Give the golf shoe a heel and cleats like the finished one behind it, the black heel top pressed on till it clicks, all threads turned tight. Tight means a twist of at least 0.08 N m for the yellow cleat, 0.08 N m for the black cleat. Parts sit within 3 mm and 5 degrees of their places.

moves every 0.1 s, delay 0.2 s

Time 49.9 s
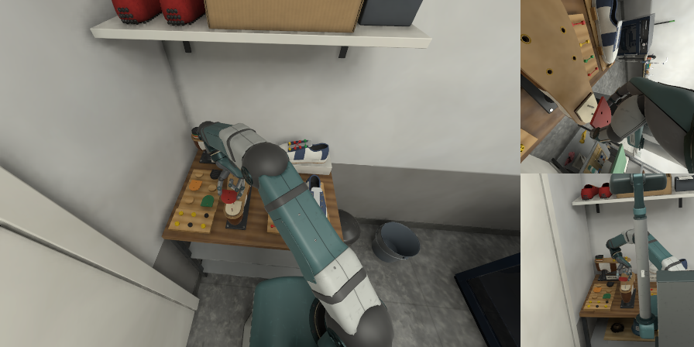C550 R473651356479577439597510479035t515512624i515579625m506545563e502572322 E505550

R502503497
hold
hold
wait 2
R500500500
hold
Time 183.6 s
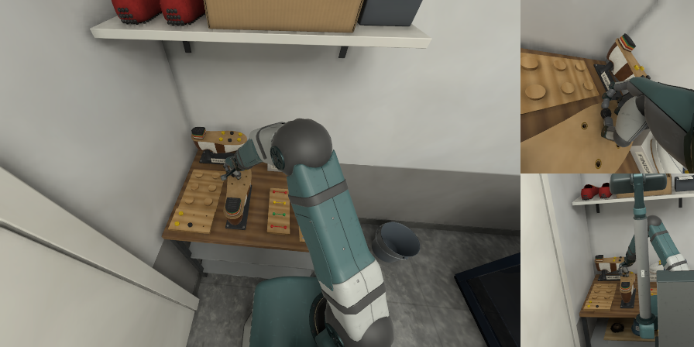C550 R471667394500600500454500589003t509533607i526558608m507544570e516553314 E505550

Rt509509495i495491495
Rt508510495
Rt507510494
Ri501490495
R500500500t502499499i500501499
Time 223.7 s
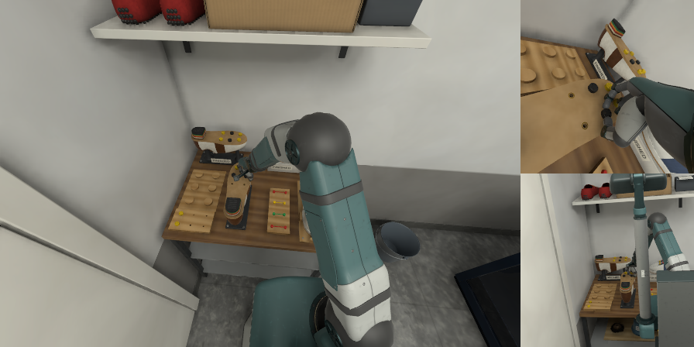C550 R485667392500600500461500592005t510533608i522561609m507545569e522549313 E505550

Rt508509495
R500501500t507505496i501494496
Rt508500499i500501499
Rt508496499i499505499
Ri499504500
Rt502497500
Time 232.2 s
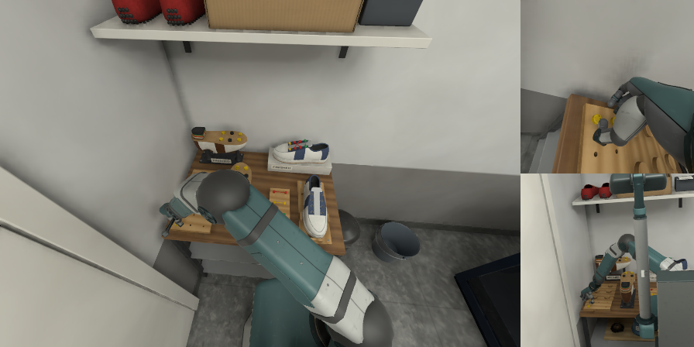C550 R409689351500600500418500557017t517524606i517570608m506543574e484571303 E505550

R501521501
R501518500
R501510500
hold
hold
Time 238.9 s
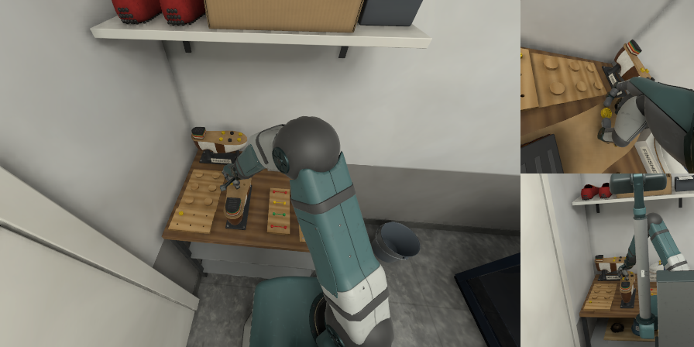C550 R470667383500600500450500587009t509530607i528563608m506544567e517548309 E505550

Rt508512497i494489496m500500501
Rt509508498m500500501
Ri495492496
Rt509508496i494492495
Rt509508495m500500501
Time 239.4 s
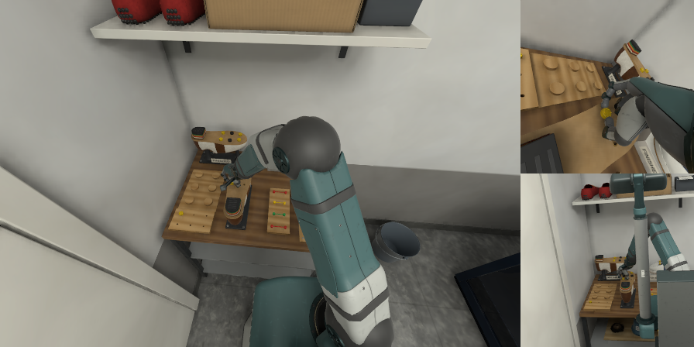C550 R470666383500600500450500587002t508534607i528558609m506544569e517548309 E505550

Rt509509495
Rt509509494i496491494
Rt508510494i496491494
R499501499t507510494
Rt506510494
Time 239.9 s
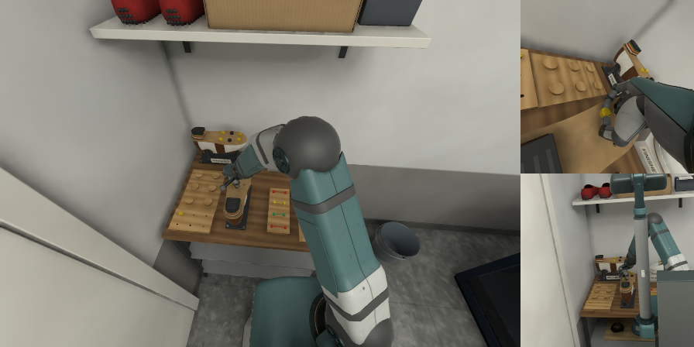C550 R470667383500600500450500587005t514532608i522560609m506544570e517548309 E505550

Rt503499499i499501499
Rt503498499i499504499
Rt502497499
Rt498498500i502503500
R501500501t492499500i507500500
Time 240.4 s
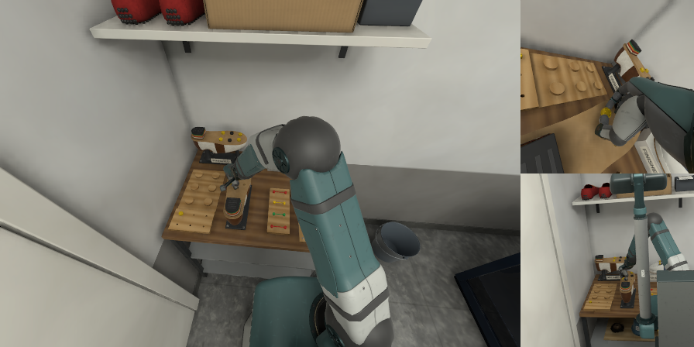C550 R470667383500600500450500587008t519530607i518563608m506544570e517548309 E505550

Rt488501500i511498500
Rt488503500i510496500
Rt494505500i505494499
Rt501508499i498491498
Rt507511497i494489496
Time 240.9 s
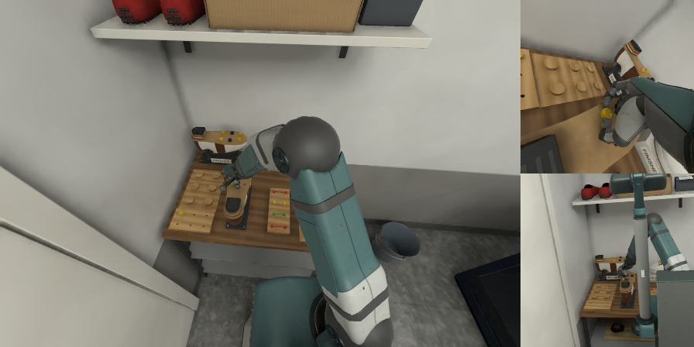C550 R470667383500600500450500587008t507531607i529562608m506544570e517548309 E505550

Rt509509497i494491496
hold
Ri495492495
Rt508509496i495492495
Rt508509495i494492495
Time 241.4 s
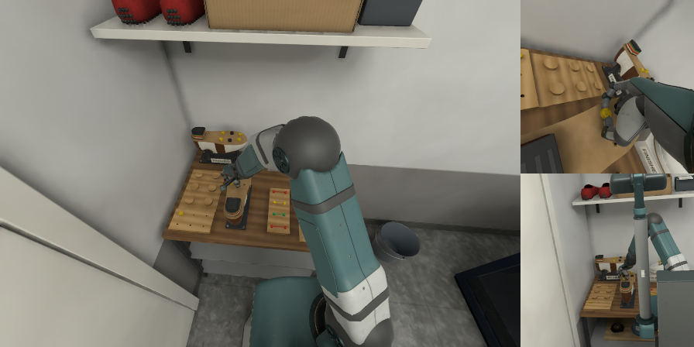C550 R470667383500600500450500587003t509533608i527558608m506544570e517548309 E505550

Rt509509495
Rt508510494i495491494
Rt508510494
Ri499490495
Rt502499499i499500499
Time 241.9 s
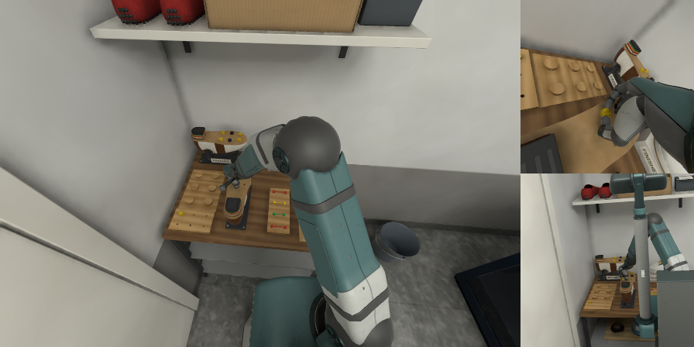C550 R470667383500600500450500587006t516532608i520561609m506544570e517548309 E505550

Rt502498499i500503499
Rt501497499i499505499
Rt499498500i500504500
Rt494499500i505502500
Rt489501500i510498500
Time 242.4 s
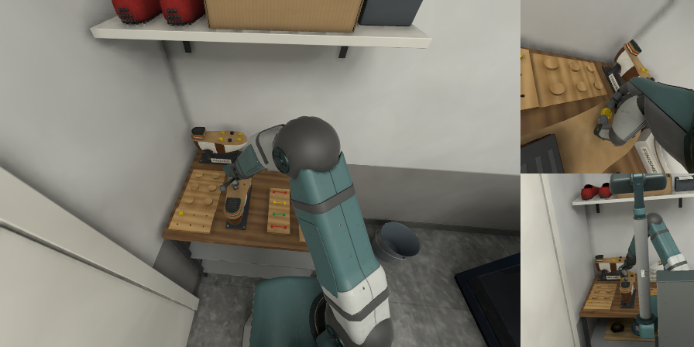C550 R470667383500600500450500587010t520529607i517564608m506544570e517548309 E505550

Rt488502500i512496500
Rt491504500i507495500
Rt499507499i501492499
Rt505511498i495489497
Rt508512496i494488495
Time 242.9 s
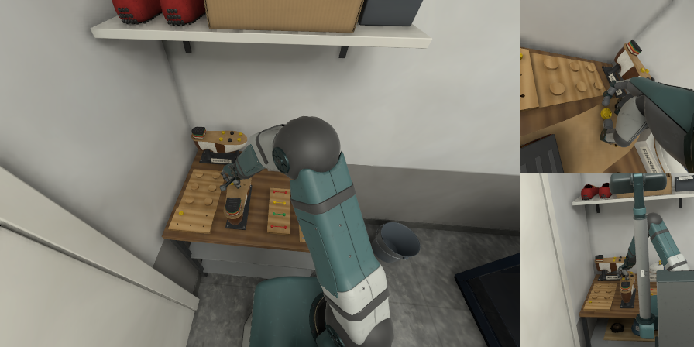C550 R470667383500600500450500587007t506531607i529562608m506544570e517548309 E505550

R500500500t508508497i495492496
Rt508508496
Rt509508496i494492495
Ri494492495
Rt509509495
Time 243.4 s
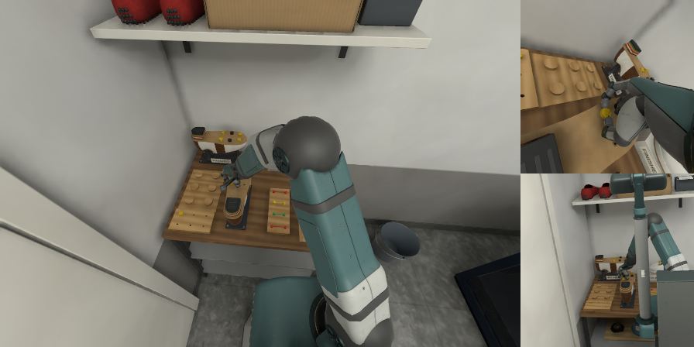C550 R470667383500600500450500587002t509534607i527558609m506544570e517548309 E505550

Rt509509494i495492494
Rt509510494i496491494
hold
hold
Rt502499499i498501499
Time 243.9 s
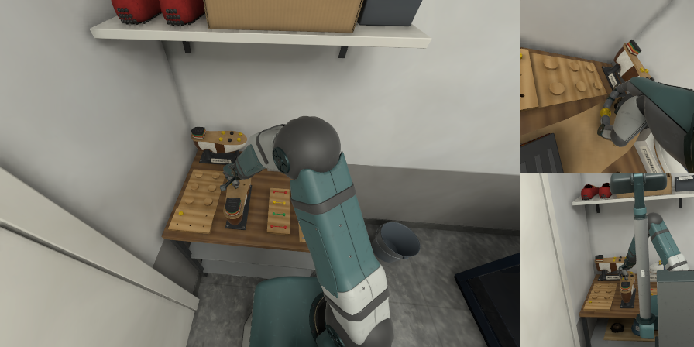C550 R470667383500600500450500587005t517532607i520561609m506544570e517548309 E505550

Rt502497499i498504499
Rt501497499
Rt497498500i503503500
Rt491500500i508500500
Rt487502500i511497500
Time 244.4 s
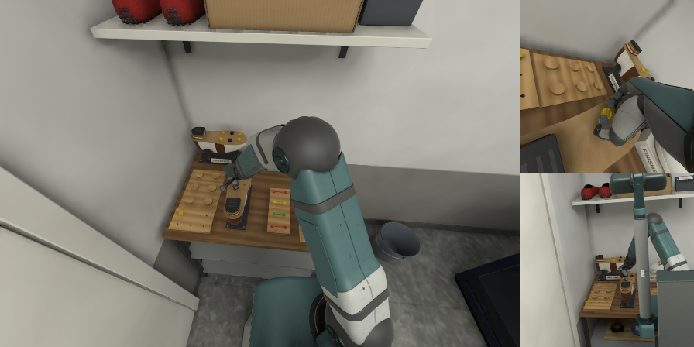C550 R470667383500600500450500587010t519529606i517565608m506544570e517548309 E505550

Rt489503500i509495500
Rt496505500i504494499
Rt503509498i497491497
Rt507512497i494489496
Rt508509497
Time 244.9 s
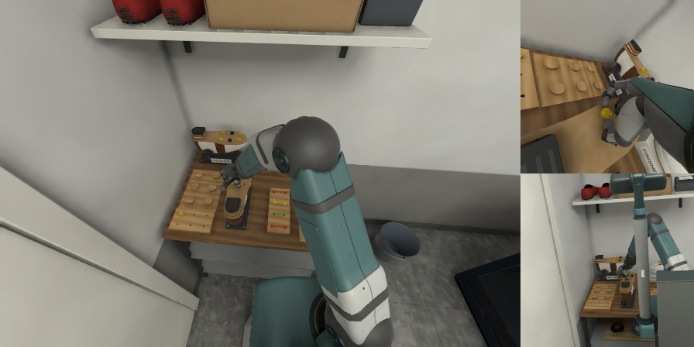C550 R470667383500600500450500587004t507533607i529560608m506544570e517548309 E505550

Rt508508497i495492496
Rt509508496
Ri495492495
Rt508509495i495492495
Rt508509495
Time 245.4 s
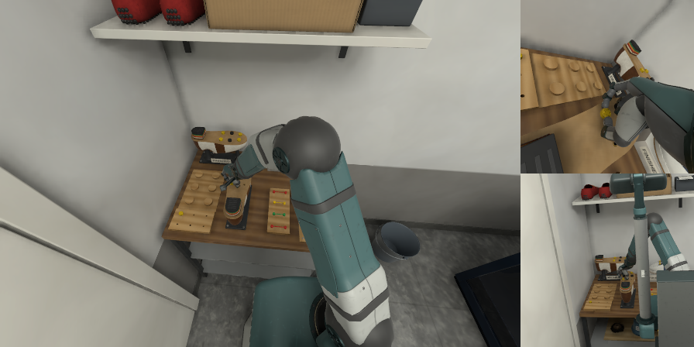C550 R470667383500600500450500587003t510533608i526559609m506544570e517548309 E505550

Rt508510494i495491494
Rt508510494
hold
Rt502499499i500500499
Rt501498499i500503499
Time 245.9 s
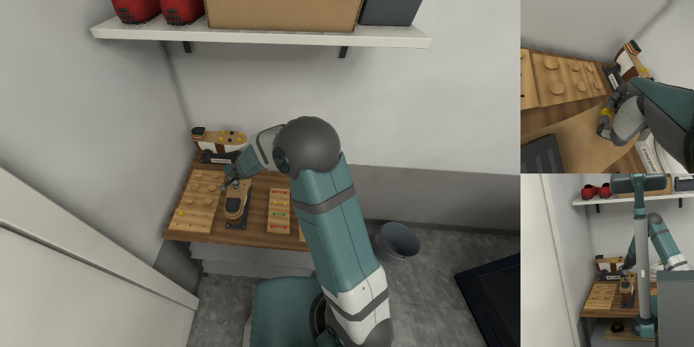C550 R470667383500600500450500587006t518532607i518561609m506544570e517548309 E505550

Rt501497499i500505499
Rt498498500i501504500
Rt493499500i506501500
Rt488501500i510498500
Rt488503500i511496500
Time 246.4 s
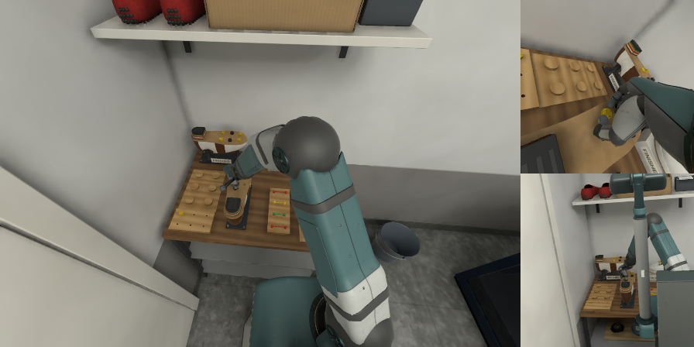C550 R470667383500600500450500587011t519529607i518566608m506544570e517548309 E505550

Rt493504500i506494500
Rt500508499i499492498
Rt506511497i494489496
Rt507511497i494489496
Rt508508497i495492496
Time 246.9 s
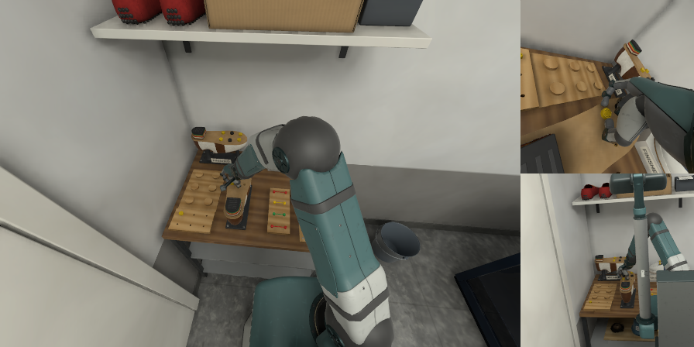C550 R470667383500600500450500587002t507534606i528558607m506544570e517548309 E505550

Rt508508497
R500502500t509508496i495492495
Rt509509495i495492495
Rt509509495
Rt508510494i495491494
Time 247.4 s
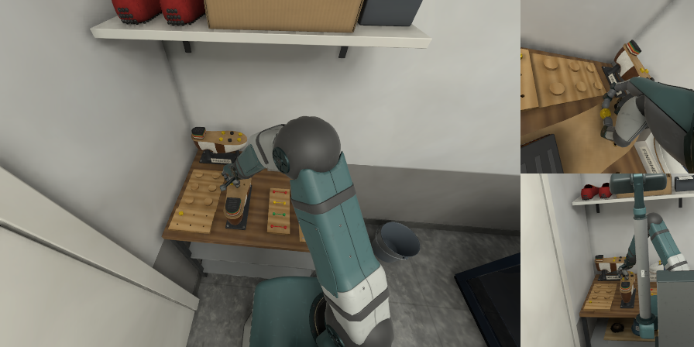C550 R470667383500600501450499587004t511533608i525559609m506544570e517548309 E505550

Rt507510494
Rt506510494i498490494
Ri501490495
Rt502499499i500502499
Rt501497499i499505499
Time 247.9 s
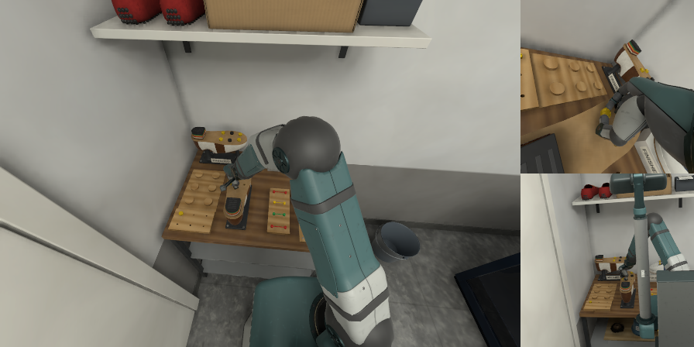C550 R470667383500600500450499587006t519532607i518561609m506544570e517548309 E505550

Rt500497500i500505500
Rt495498500i504503500
Rt490500500i509499500
Rt487502500i511496500
Rt490503500i508495500
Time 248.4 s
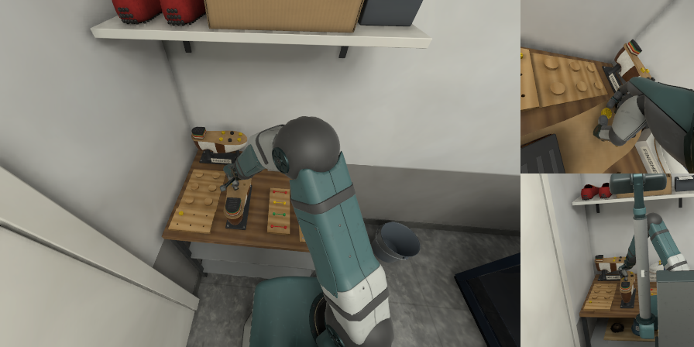C550 R470667383500600500450500587011t517529607i520566608m506544570e517548309 E505550

Rt497506499i502493499
Rt504510498i496490497
Rt508512497i494488496
Rt508508498i495492497
Rt508508497i495492496
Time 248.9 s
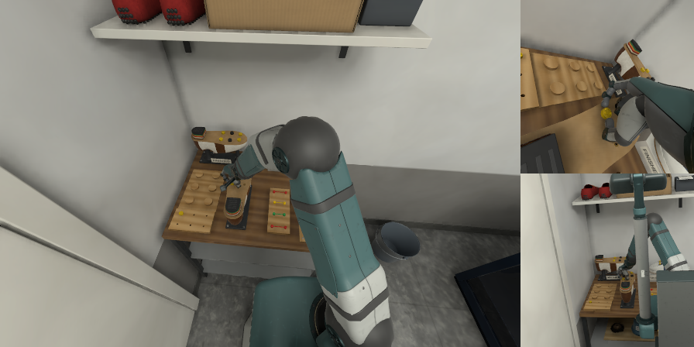C550 R470667383500600500450500587002t507534606i527558608m506544570e517548309 E505550

Rt509508496i495492495
Ri495492494
Rt508509495
Rt508509494i495491494
Rt508510494
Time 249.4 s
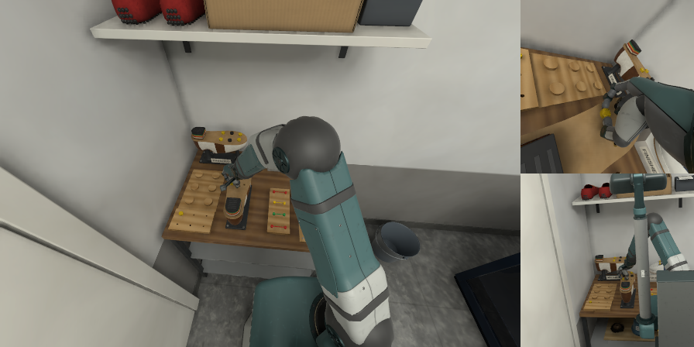C550 R470667383500600500450500587004t512533608i524560609m506544570e517548309 E505550

Rt508510494
Ri500490495
Rt502499499i499500499
Rt502498499i499504499
Rt501497499i499505499
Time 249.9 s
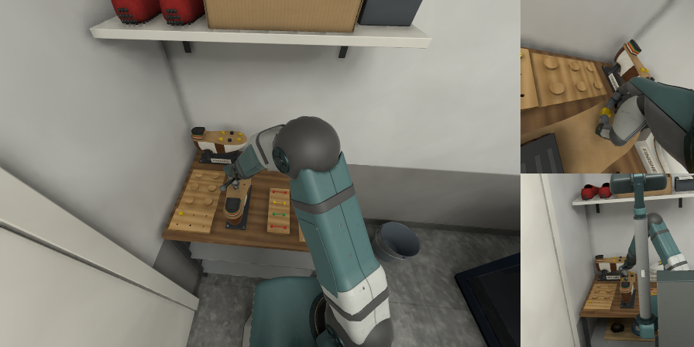C550 R470667383500600500450500587006t519532607i518561609m506544570e517548309 E505550

Rt497498500i502503500
Rt492499500i507500500
Rt488501500i511497500
Rt488503500i510496500
Rt494505500i505494499
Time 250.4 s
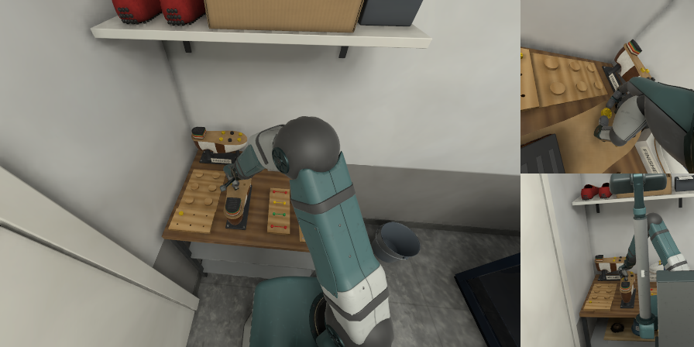C550 R470667383500600500450500587011t515529606i522565608m506544570e517548309 E505550

Rt501508499i498491498
Rt507511497i494489496
Rt509509497i494491496
hold
Rt508508496
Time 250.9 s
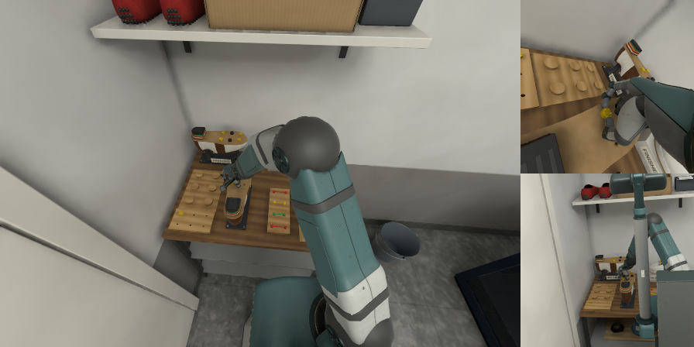C550 R470667383500600500450500587002t507534607i527558608m506544570e517548309 E505550

Rt508509496i495492495
Rt508509495
R500501500t508509495i495491495
Rt508510494
Rt507510494i497490494
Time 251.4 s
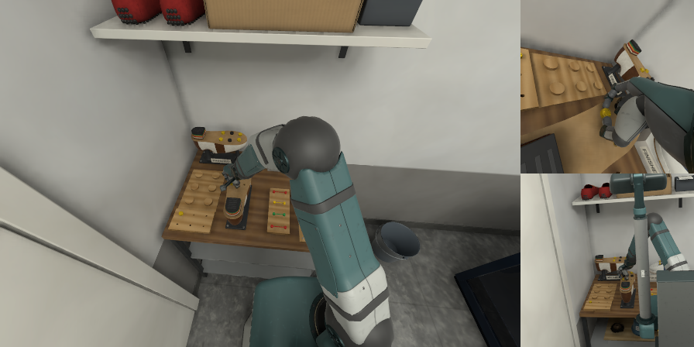C550 R470667383500600500450500587005t513533608i523560609m506544570e517548309 E505550

Rt506510494
Rt503499499i498500499
Rt502498499i500503499
Rt501497499i499505499
Rt499498500i501504500
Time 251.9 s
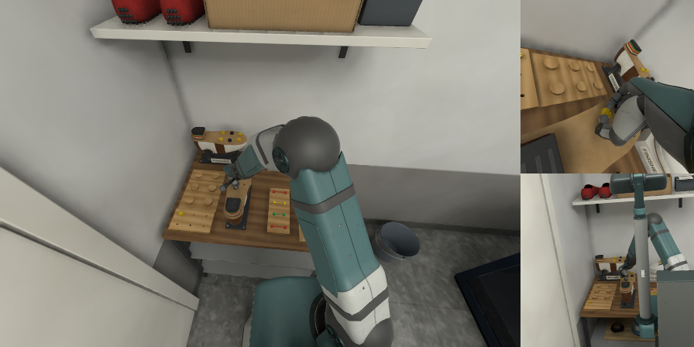C550 R470667383500600500450500587007t519531607i518561609m506544570e517548309 E505550

Rt494499500i505502500
Rt489501500i510498500
Rt487502500i511496500
Rt491503500i507494500
Rt499507499i501492498
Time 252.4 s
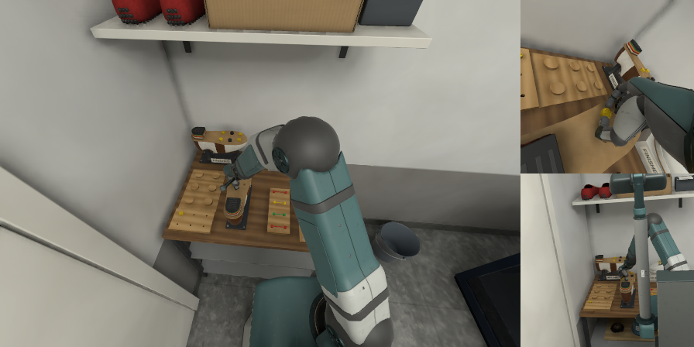C550 R470667383500600500450500587010t512529606i525565608m506544570e517548309 E505550

Rt505511498i495489497
Rt508512497i494489496
Rt508508498
Ri495492495
Rt509508496i494493495
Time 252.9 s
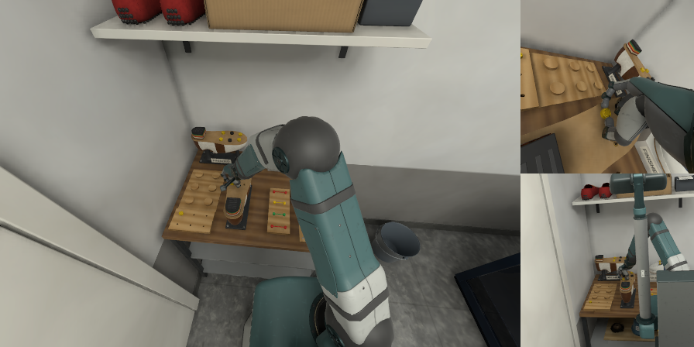C550 R470667383500600500450500587001t507534607i528557609m506544570e517548309 E505550

Rt509508495
Rt509509494i494492494
Rt508510494
Rt508510494i496491494
hold
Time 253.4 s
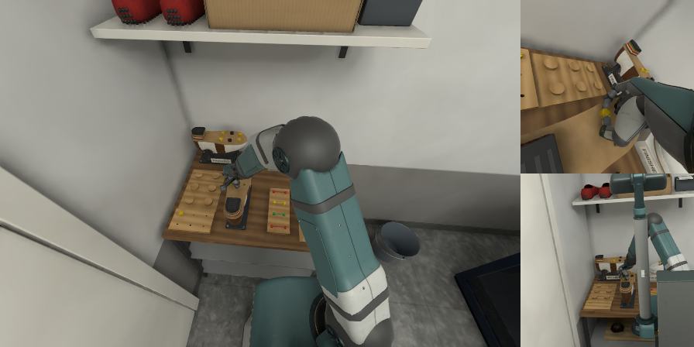C550 R470667383500600500450500587005t514533608i523560609m506544570e517548309 E505550

Rt506510494
Rt502499499i499501499
Rt502497499i499504499
Rt500497499i499505499
Rt496498500i502503500
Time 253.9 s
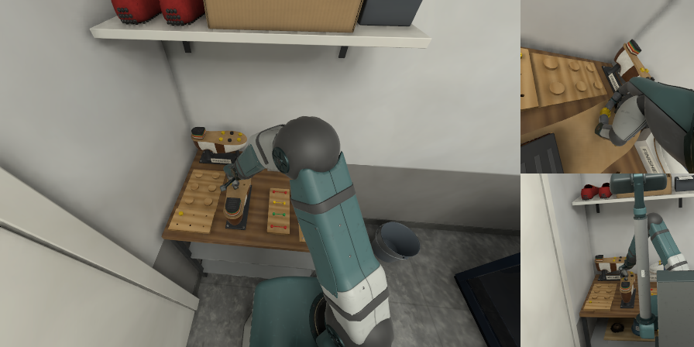C550 R470667383500600500450500587007t519531607i518561609m506544570e517548309 E505550

Rt491500500i508500500
Rt487502500i511497500
Rt490503500i510495500
Rt496505500i504493499
Rt503509499i497491498
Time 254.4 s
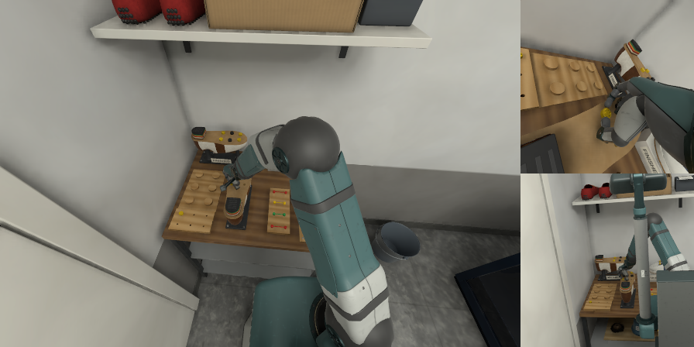C550 R470667383500600500450500587009t509530606i527564608m506544570e517548309 E505550

Rt507512497i494489496
Rt508509497i494491496
R500501500i495492496
Rt508508496
Rt508508496i495492495
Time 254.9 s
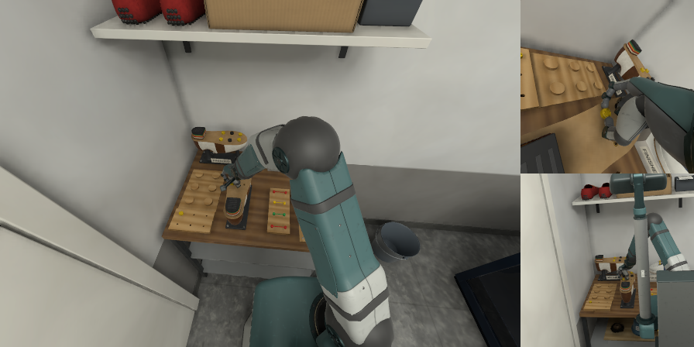C550 R470667383500600500450500587002t509534608i527558609m506544570e517548309 E505550

Rt509509495
Rt509509495i495492495
Rt508510494i495491494
Rt507510494
Rt506510494
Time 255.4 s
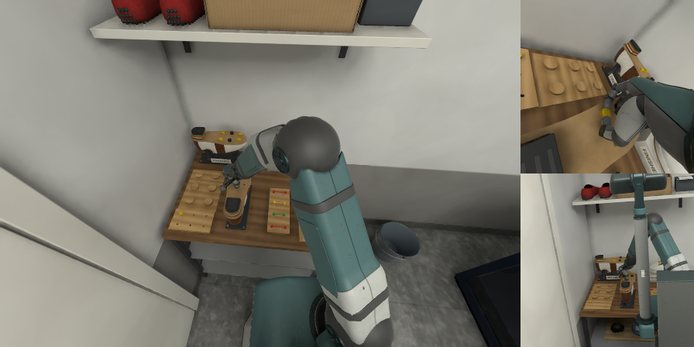C550 R470667383500600500450499587005t514532608i523561609m506544570e517548309 E505550

Rt503499499i500500499
Rt503498499i500503499
Rt503497500i500505500
Rt499498500i501504500
Rt493499500i506501500
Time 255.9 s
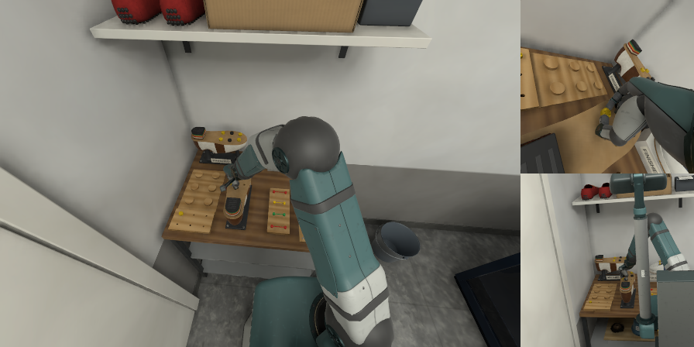C550 R470667383500600500450500587008t519531607i518563608m506544570e517548309 E505550

Rt488501500i510498500
Rt488502500i511495500
Rt493504500i506494500
Rt500507499i499492498
Rt506511497i494489496
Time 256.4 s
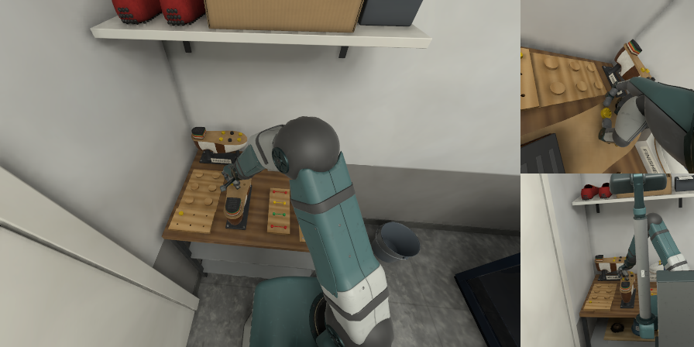C550 R470667383500600500450500587008t507530607i529563609m506544570e517548309 E505550

Rt507512496i493489495
Rt508508497i495492496
Rt509508496
Rt510508496i496492495
Rt510508495
